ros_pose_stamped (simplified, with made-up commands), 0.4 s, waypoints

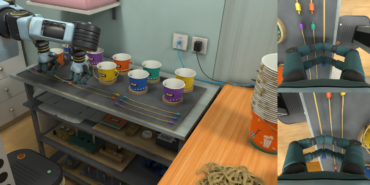R 321 -269 64, 5 10 -99, 99 -16 4, 0, tips 19 -4 111, 19 7 111, -19 7 110, -19 -7 110. L 319 -58 63, 6 -9 -99, -100 0 -6, 0, tips 19 4 110, 19 -7 111, -19 -7 110, -19 7 110. Base. Camera -577 -1138 707, 75 44 -50, 51 -86 1
right_pose: {position: {x: 0.3213, y: -0.2690, z: 0.0639}, orientation: {x: -0.759, y: -0.649, z: -0.051, w: 0.020}}
right_gripper: {position: 0.0000}
right_thumb: {thumb_x: 0.0186, thumb_y: -0.0039, thumb_z: 0.1109}
right_index: {index_x: 0.0186, index_y: 0.0069, index_z: 0.1114}
right_middle: {middle_x: -0.0186, middle_y: 0.0067, middle_z: 0.1097}
right_ring: {ring_x: -0.0186, ring_y: -0.0066, ring_z: 0.1097}
left_pose: {position: {x: 0.3186, y: -0.0581, z: 0.0635}, orientation: {x: 0.707, y: -0.706, z: 0.051, w: 0.012}}
left_gripper: {position: 0.0000}
left_thumb: {thumb_x: 0.0186, thumb_y: 0.0038, thumb_z: 0.1102}
left_index: {index_x: 0.0186, index_y: -0.0072, index_z: 0.1108}
left_middle: {middle_x: -0.0186, middle_y: -0.0066, middle_z: 0.1095}
left_ring: {ring_x: -0.0186, ring_y: 0.0072, ring_z: 0.1095}
base: {forward: 0.0000, left: 0.0000, turn_left: 0.000}

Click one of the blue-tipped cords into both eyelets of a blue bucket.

right_pose: {position: {x: 0.3401, y: -0.2311, z: 0.0966}, orientation: {x: -0.893, y: -0.437, z: -0.111, w: -0.001}}
right_thumb: {thumb_x: 0.0186, thumb_y: 0.0010, thumb_z: 0.1072}
right_index: {index_x: 0.0186, index_y: -0.0010, index_z: 0.1056}
right_middle: {middle_x: -0.0186, middle_y: 0.0020, middle_z: 0.1063}
right_ring: {ring_x: -0.0186, ring_y: -0.0019, ring_z: 0.1063}
left_pose: {position: {x: 0.3289, y: -0.0197, z: 0.0949}, orientation: {x: 0.707, y: -0.700, z: 0.096, w: -0.044}}
left_thumb: {thumb_x: 0.0186, thumb_y: -0.0001, thumb_z: 0.1073}
left_index: {index_x: 0.0186, index_y: -0.0002, index_z: 0.1059}
left_middle: {middle_x: -0.0186, middle_y: -0.0023, middle_z: 0.1065}
left_ring: {ring_x: -0.0186, ring_y: 0.0029, ring_z: 0.1065}
